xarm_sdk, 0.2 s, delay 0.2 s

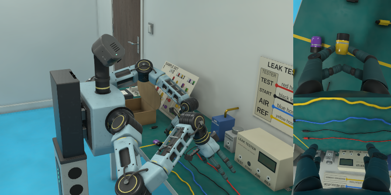R 363 -422 168, 51 -9 -86, 2 100 -9, 112, tips 19 -66 131, 19 66 131, -19 66 131, -19 -66 131. L 438 64 42, -13 42 -90, 96 29 -1, 26, tips 19 20 131, 19 -22 134, -19 -7 108, -19 7 108. Base. Camera -293 -1261 831, 37 86 -36, 92 -40 1
right.set_servo_cartesian([362.8, -422.4, 167.8, -174.1, 30.7, -178.4])
right.set_gripper_position(850)
right.move_thumb(18.6, -65.9, 131.1)
right.move_index(18.6, 65.8, 131.2)
right.move_middle(-18.6, 65.7, 131.2)
right.move_ring(-18.6, -65.7, 131.2)
left.set_servo_cartesian([438.1, 64.1, 41.7, -179.7, -26.2, 107.0])
left.set_gripper_position(202)
left.move_thumb(18.6, 20.2, 131.2)
left.move_index(18.6, -22.5, 134.5)
left.move_middle(-18.6, -6.7, 108.4)
left.move_ring(-18.6, 6.8, 108.5)
base.move(0.0, 0.0, 0.0)

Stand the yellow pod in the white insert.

right.set_servo_cartesian([362.6, -422.3, 168.0, -174.1, 30.7, -178.4])
right.move_thumb(18.6, -65.8, 131.2)
right.move_index(18.6, 65.7, 131.2)
left.set_servo_cartesian([387.4, 94.0, 123.1, -176.6, -15.5, 108.8])
left.set_gripper_position(86)
left.move_thumb(18.6, 12.6, 129.1)
left.move_index(18.6, -11.2, 131.7)
left.move_middle(-18.6, -5.1, 107.3)
left.move_ring(-18.6, 5.2, 107.4)
base.move(0.0, -0.1, 0.0)
